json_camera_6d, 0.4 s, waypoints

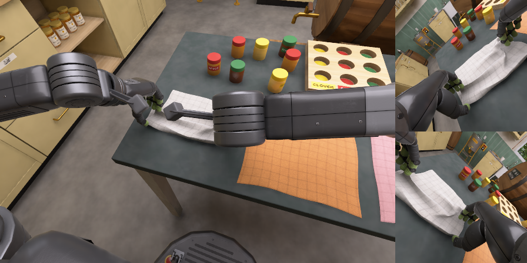R 72 3 485, 5 55 83, 20 -82 53, 45, tips 15 19 124, 21 77 125, 4 80 125, -12 78 122, -28 79 109. L -124 -46 519, 5 55 83, -45 76 -47, 40, tips 15 -19 125, 21 -74 125, 4 -75 125, -12 -75 122, -27 -75 109. Base. Head 20 48. Camera 437, -5 -55 -83
{"right": {"position": [0.072, 0.003, 0.485], "rotation": [-0.978, -0.142, 0.156, 0.204, -0.822, 0.533], "gripper": 0.045, "thumb": [0.015, 0.019, 0.124], "index": [0.021, 0.077, 0.125], "middle": [0.004, 0.080, 0.125], "ring": [-0.012, 0.078, 0.122], "little": [-0.028, 0.079, 0.109]}, "left": {"position": [-0.124, -0.046, 0.519], "rotation": [0.890, 0.355, -0.286, -0.453, 0.756, -0.472], "gripper": 0.040, "thumb": [0.015, -0.019, 0.125], "index": [0.021, -0.074, 0.125], "middle": [0.004, -0.075, 0.125], "ring": [-0.012, -0.075, 0.122], "little": [-0.027, -0.075, 0.109]}, "base": [0.000, 0.000, 0.000], "head": [0.348, 0.838]}

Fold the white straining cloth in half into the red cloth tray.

{"right": {"position": [0.068, 0.009, 0.477], "rotation": [-0.978, -0.141, 0.155, 0.203, -0.822, 0.533], "gripper": 0.043, "thumb": [0.015, 0.017, 0.124], "index": [0.021, 0.076, 0.126], "middle": [0.004, 0.076, 0.125], "ring": [-0.012, 0.077, 0.122], "little": [-0.027, 0.079, 0.109]}, "left": {"position": [-0.126, -0.041, 0.517], "rotation": [0.891, 0.354, -0.286, -0.452, 0.756, -0.473], "gripper": 0.024, "thumb": [0.015, -0.028, 0.123], "index": [0.021, -0.069, 0.124], "middle": [0.004, -0.071, 0.125], "ring": [-0.012, -0.072, 0.122], "little": [-0.027, -0.074, 0.109]}, "base": [0.000, 0.000, 0.000], "head": [0.346, 0.839]}
